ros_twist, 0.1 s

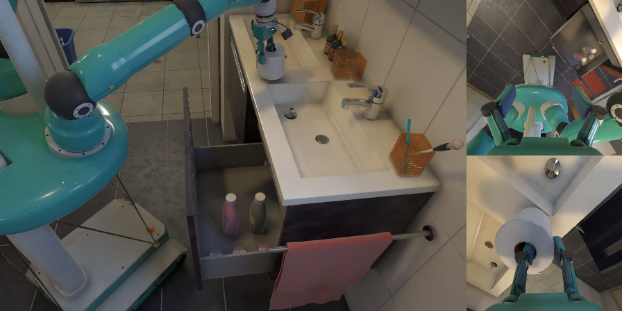R 693 -324 580, 17 -1 -99, -98 10 -17, 34. L 434 -69 823, 0 0 -100, 0 -100 0, 96. Camera -188 -846 1112, 56 42 -71, 61 -79 2

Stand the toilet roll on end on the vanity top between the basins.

right_twist: {linear: {x: 0.011, y: 0.002, z: -0.052}, angular: {x: 0.00, y: 0.00, z: 0.00}}
right_gripper: {position: 0.029}
left_twist: {linear: {x: 0.000, y: 0.000, z: 0.000}, angular: {x: 0.00, y: 0.00, z: 0.00}}
left_gripper: {position: 0.096}
